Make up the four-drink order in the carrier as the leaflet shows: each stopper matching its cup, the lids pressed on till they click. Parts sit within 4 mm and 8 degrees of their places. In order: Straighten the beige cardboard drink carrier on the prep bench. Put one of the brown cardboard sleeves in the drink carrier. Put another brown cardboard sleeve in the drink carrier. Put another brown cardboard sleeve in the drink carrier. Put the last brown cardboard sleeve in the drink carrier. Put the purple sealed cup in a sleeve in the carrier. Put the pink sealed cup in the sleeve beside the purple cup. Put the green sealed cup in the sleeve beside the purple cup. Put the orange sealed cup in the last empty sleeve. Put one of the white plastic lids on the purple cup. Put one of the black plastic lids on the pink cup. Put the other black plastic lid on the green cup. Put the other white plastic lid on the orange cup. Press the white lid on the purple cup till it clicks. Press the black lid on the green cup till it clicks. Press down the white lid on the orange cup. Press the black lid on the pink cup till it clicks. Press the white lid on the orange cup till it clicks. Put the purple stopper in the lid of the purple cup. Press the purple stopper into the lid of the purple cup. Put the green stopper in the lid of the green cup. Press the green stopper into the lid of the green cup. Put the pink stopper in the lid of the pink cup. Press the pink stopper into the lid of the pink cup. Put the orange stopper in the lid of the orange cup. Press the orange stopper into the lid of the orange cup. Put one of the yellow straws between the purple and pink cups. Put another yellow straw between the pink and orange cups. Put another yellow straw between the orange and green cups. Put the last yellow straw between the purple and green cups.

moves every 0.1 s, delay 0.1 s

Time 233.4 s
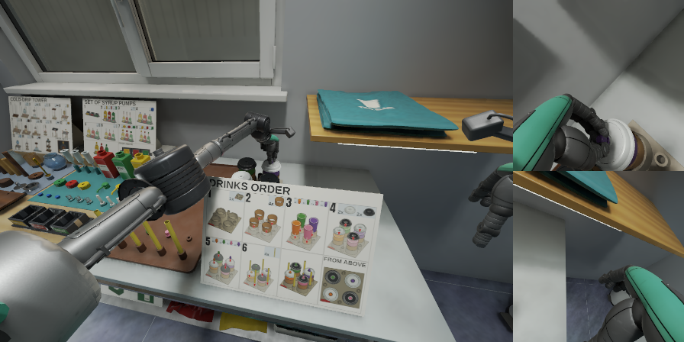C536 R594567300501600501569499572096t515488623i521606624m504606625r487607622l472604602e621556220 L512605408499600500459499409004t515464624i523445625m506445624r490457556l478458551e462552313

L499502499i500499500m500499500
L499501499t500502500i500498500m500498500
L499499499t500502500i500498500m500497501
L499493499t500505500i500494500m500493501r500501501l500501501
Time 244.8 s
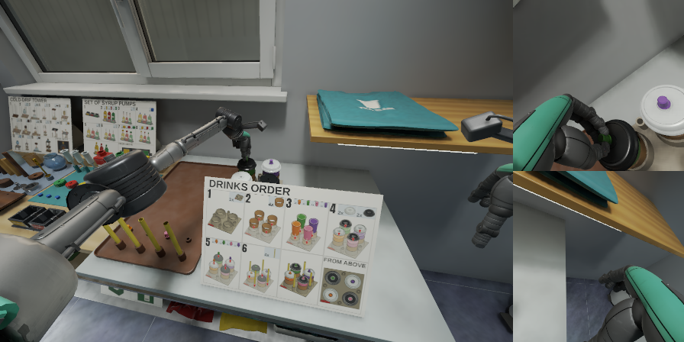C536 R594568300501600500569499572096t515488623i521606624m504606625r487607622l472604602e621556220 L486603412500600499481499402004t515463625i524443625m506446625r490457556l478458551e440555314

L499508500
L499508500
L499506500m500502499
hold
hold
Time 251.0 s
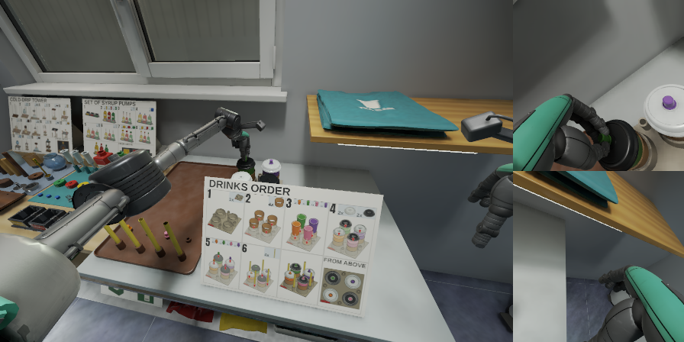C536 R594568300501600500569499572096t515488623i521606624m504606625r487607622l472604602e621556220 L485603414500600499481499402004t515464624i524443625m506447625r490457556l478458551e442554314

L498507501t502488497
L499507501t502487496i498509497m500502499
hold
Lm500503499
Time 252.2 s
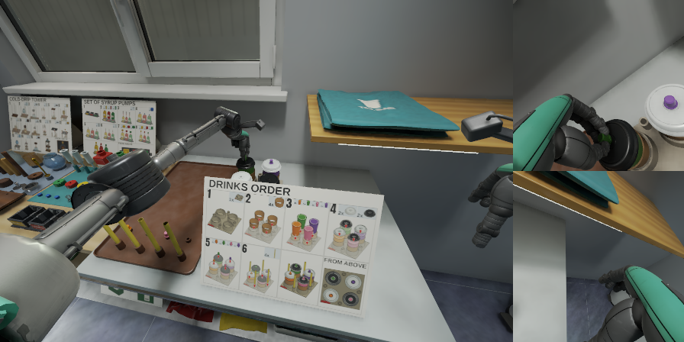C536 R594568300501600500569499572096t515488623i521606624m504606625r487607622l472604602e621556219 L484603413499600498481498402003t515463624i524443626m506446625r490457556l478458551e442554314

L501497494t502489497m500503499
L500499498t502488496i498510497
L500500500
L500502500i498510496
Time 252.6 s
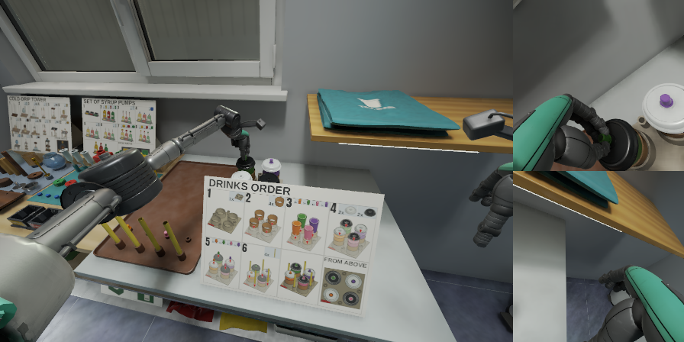C536 R594567300501600500569499572096t515488623i521606624m504606625r487607622l472604602e621556219 L485602412499600499481498402004t516463625i524443626m507446626r490457556l478458551e439554314

L500501500
L499501501
L499502501
L499503500t502490497i497508497m500502499
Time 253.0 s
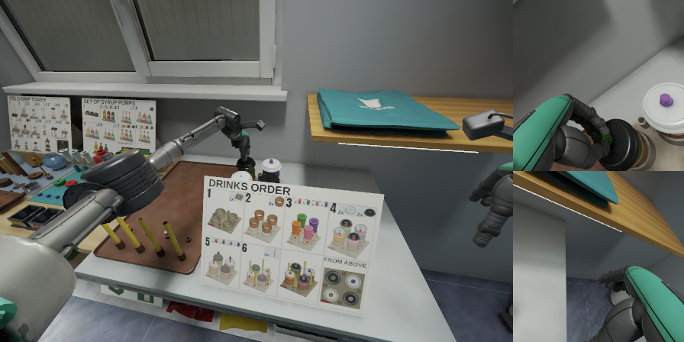C536 R594567300501600500569499572096t515488623i521606624m504606625r487607622l472604602e621556219 L485603412500600499481499402003t516463625i525443626m507447626r490457556l478458551e439554314

L499505500t502491497i498507497m500501499
L498507500
Lt502490497i498508497m499502499
L498506500t501489497i497509497
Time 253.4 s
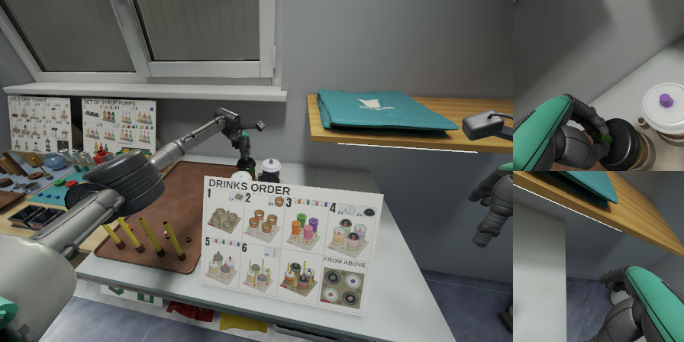C536 R593567300501600500569499572096t515488623i521606624m504606625r487607622l472604602e621556220 L485603412500600499480499402003t516463624i525443625m507446625r490457556l478458551e440554314

Lt501488496m500503499
Li498509497
hold
L499505499
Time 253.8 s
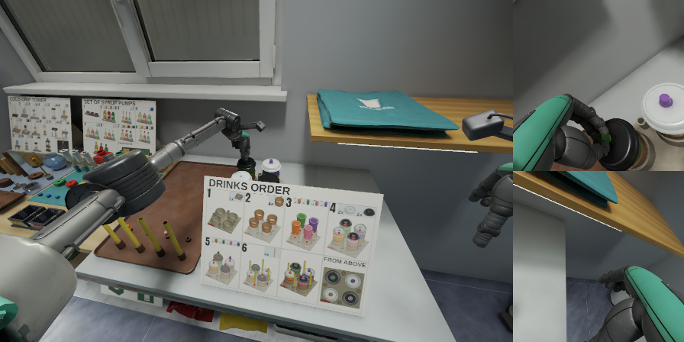C536 R594567300501600500569499572096t515488623i521606624m504606625r487607622l472604602e621556220 L485603413500600499480499402003t516463624i524443626m507447625r490457556l478458551e440554314

L500505499
L501505499
L501505498
hold
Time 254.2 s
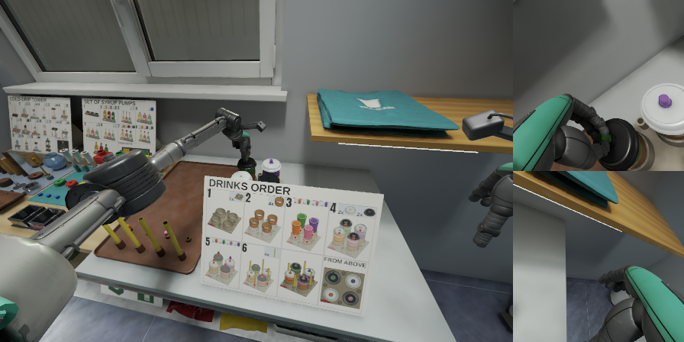C536 R594567300501600500569499572096t515488623i521606624m504606625r487607622l472604602e621556220 L485604412500600499481499402003t516463624i524442626m507447625r490457556l478458551e440555314

hold
hold
L501505498502500503500
L501504498506500507500
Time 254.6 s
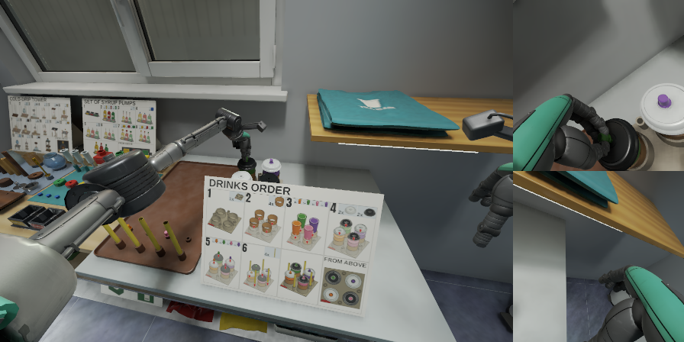C536 R594567300501600500569499572096t515488623i521606624m504606625r487607622l472604602e621556220 L486603412500600499481499402003t516463624i524442626m507446625r490457556l478458551e440555314

L501504497507500508500
L501504497507500508500
L501504497507500508500
L501504497507500508500
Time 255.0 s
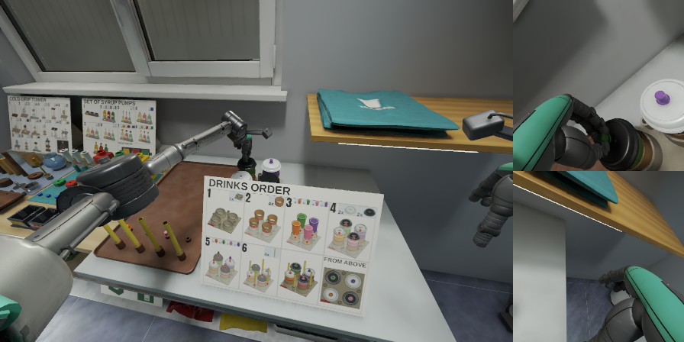C536 R594567300501600500569499572096t515488623i521606624m504606625r487607622l472604602e621556220 L486604411490599510480508402003t515463624i524442626m507446626r490457556l478458551e437556314

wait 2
L498504500
hold
L498505500
L499508500
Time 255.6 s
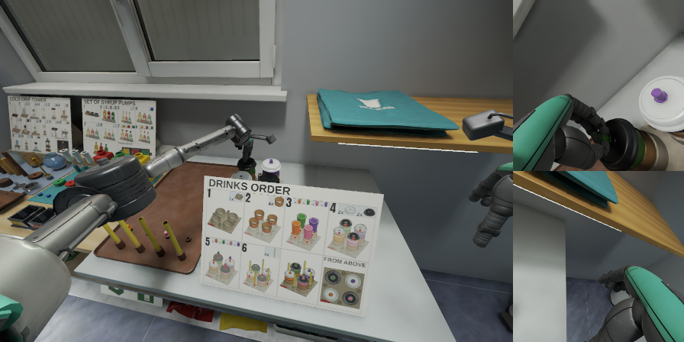C536 R594567300501600500569499572096t515488623i521606624m504606625r487607622l472604602e621556220 L486604411485598515480512403003t515463624i524442626m507446626r490457556l478458551e436557313

L499512500
L499514500
L498515500t503489497i498510497m500502499
L499514501499500501500
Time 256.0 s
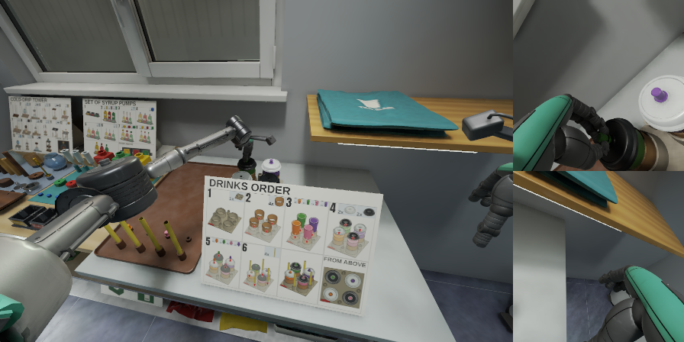C536 R594567300501600501569499572096t515488623i521606624m504606625r487607622l472604602e621556220 L486604412485598516480512403003t515462624i524442626m507446625r490457556l478458551e436557314

L499513501
hold
L498512500
hold
L498511500t503492498i498507497
L499508500t501498499i499503499m500501499
L499504499t500501500i500499500m500499500
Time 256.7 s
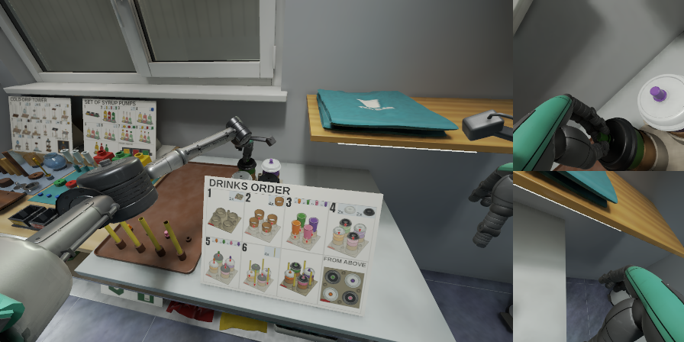C536 R594567300501600501569499572096t515488623i521606624m504606625r487607622l472604602e621556220 L486605412484598516480513403003t515462624i525442626m507446625r490457556l478458551e436557314

L500501499t500502500i500499500m500499500
L500499499t500502500i500499500m500498500
Lt500503500i500498500m500497500
L500497499t500506500i499495500m500492500r500501501l500501501
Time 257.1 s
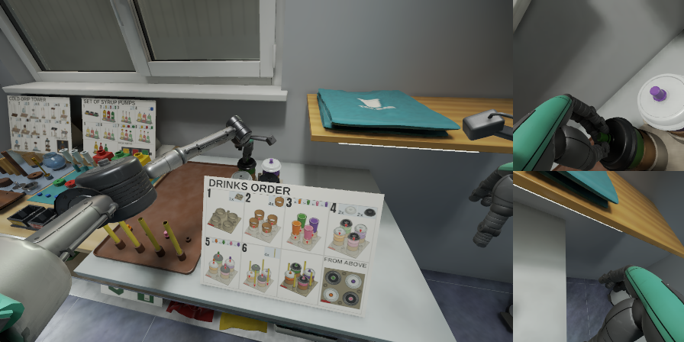C536 R594567300501600500569499572096t515488623i521606624m504606625r487607622l472604602e621556219 L486605411484598515480511403007t515464624i525440626m507444625r490457556l478458551e436557313

L500492500497500497500t500508500i499492499m500488499r500500503l500500503
L498486500494500493500i499494499r500501504l500501504
L495486497492500490500i500498499m500496500r500503505l501502506
L492491494492500490500r500502506l501503504
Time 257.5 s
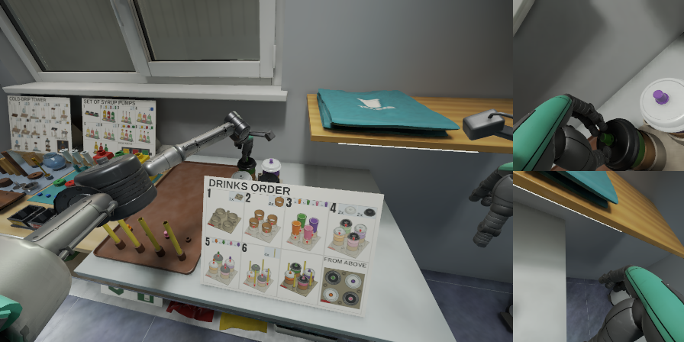C536 R593567300501600500569499572096t515488623i521606624m504606625r487607622l472604602e621556219 L486602411488599511480508402023t515471624i524433625m507433625r490458559l478458554e436556313

L491498493493500492500i500501500l500500502
L494503494495500495500m500501500r500499503l500500502
L496507497497500498500r500500502
L499509499499500499500
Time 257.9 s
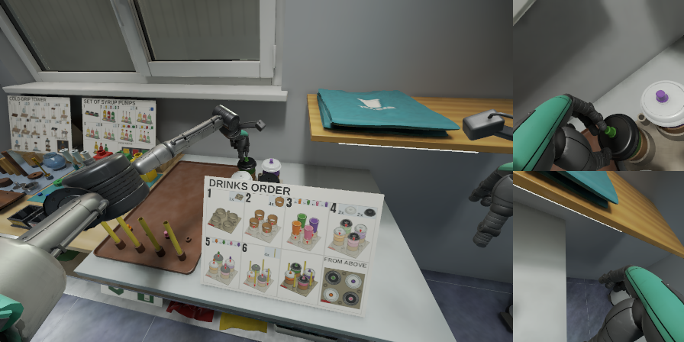C536 R594567300501600500569499572096t515488623i521606624m504606625r487607622l472604602e621556219 L484600408499600501481501402024t515473624i524434625m507433625r490460565l478460558e432556313

L499512500
L498515501
L497517501i500499501l501500500
L497519501i500498502
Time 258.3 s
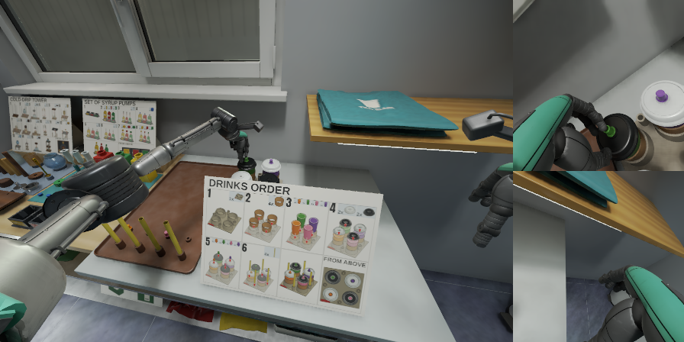C536 R594567300501600501569499572096t515488623i521606624m504606625r487607622l472604602e621556220 L484601409501600502481502402023t515473624i524435624m507433625r490460566l478461559e432557313

L497518500
Li500495502
Li500493503
Li500493503
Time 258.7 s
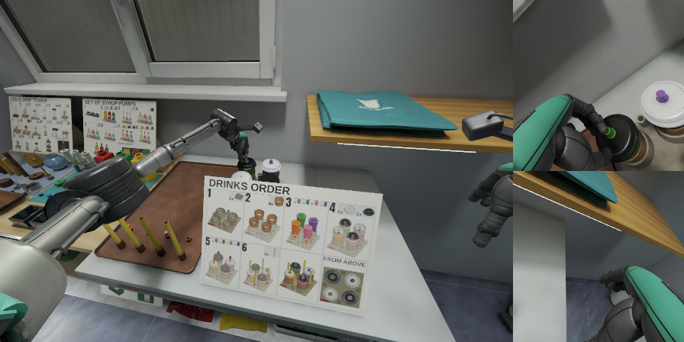C536 R594567301501600501569499572096t515488623i521606624m504606625r487607622l472604602e621556220 L484602410502600503480503402022t515473624i523438624m507433625r490460566l479461559e432557314

Li501492503
L496521500i501491503
L496523501i501490502
Li501489503
L495523500i501488503
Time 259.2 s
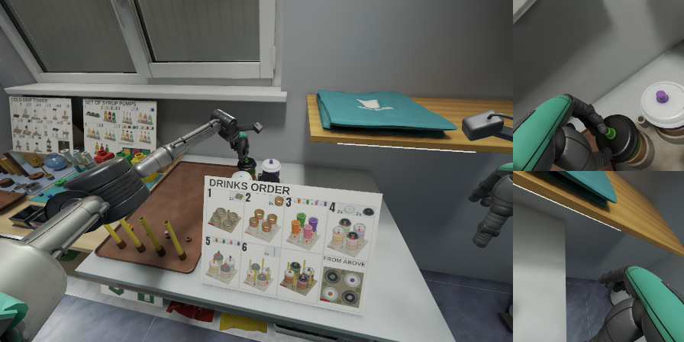C536 R594567301501600501569499572096t515488623i521606624m504606625r487607622l472604602e621556221 L484602410502600503480504402022t515473624i523438624m507433625r490460566l479461559e432557314

Li501487503
Li501486503
L495521500t500501500i502484503m500499500
L496508500i502483504e502495501
L494494499i502483504
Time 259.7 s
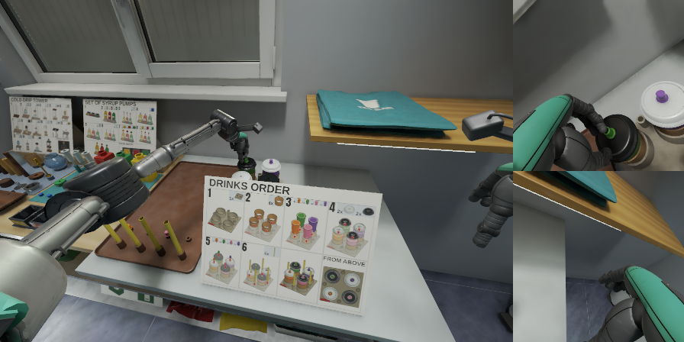C536 R594567301501600501569499572096t515488623i521606624m504606625r487607622l472604602e621556221 L484602410502600503480504402023t515473624i523437624m507433625r490460566l479461559e432557314

L485487490497501502500i501484503
L476484478499504501500i500499500
L468492466499509501500i499510498
L465502461499514502500i499511498
